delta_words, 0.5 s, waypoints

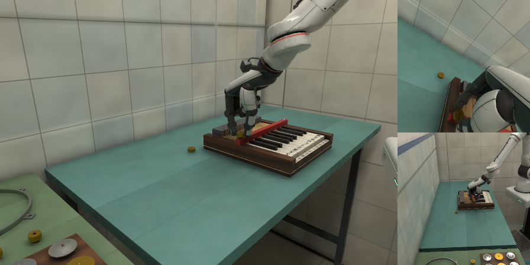R 119 256 793, 0 100 3, -52 -3 85, 4, tips 10 46 177, 32 79 179, 9 64 98, -14 60 88, -31 57 80. Base. Camera 350, 0 31 95, 100 1 0

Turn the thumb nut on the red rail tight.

R right 0 close 4t513505498i491496497m500500499r500500500l500500500 B500500500
